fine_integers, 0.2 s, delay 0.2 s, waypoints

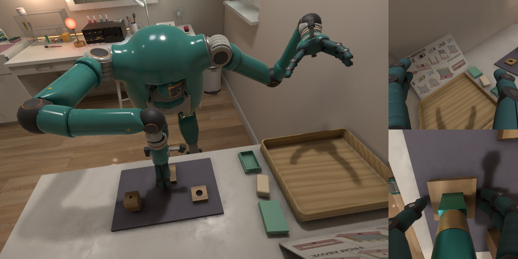R 453 -52 35, 1 0 -100, 100 -7 1, 85, tips 0 -52 145, 12 51 147, -12 51 147. L 407 437 334, 88 -41 -22, -47 -79 -40, 126, tips 0 75 145, 12 -74 147, -12 -74 147. Base. Camera 880 5 604, -74 10 -67, 18 98 -6
45258,-5232,3464,22853,21391,86,8536,0,-5161,14527,1151,5095,14659,-1151,5074,14660,40655,43737,33396,22238,-10208,19567,12610,0,7515,14544,1152,-7409,14653,-1152,-7409,14653,0,0,0

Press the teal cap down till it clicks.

45151,-5271,1721,22862,21404,-8,8583,0,-5144,14513,1151,5080,14605,-1151,5112,14658,40738,43733,33350,22245,-10206,19556,12610,0,7516,14544,1151,-7410,14652,-1152,-7410,14652,-5,-6,0
